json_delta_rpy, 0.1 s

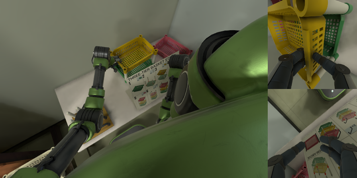R 240 -481 210, 2 -6 -100, 57 82 -4, 33, tips 0 -25 145, 12 25 146, -12 25 146. L 596 -215 201, 24 -67 -70, 4 73 -68, 0, tips 0 8 144, 12 -6 146, -12 -7 146. Base. Camera 84 -33 905, 35 -22 -91, -52 -85 0

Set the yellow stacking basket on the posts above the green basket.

{"left": {"position": {"x": 0.1, "y": -0.1, "z": 0.9}, "grip": 0.01, "thumb": {"thumb_x": 0.0, "thumb_y": 8.9, "thumb_z": 3.1}, "index": {"index_x": 0.0, "index_y": -10.1, "index_z": 4.2}, "middle": {"middle_x": 0.0, "middle_y": -10.1, "middle_z": 4.2}}}
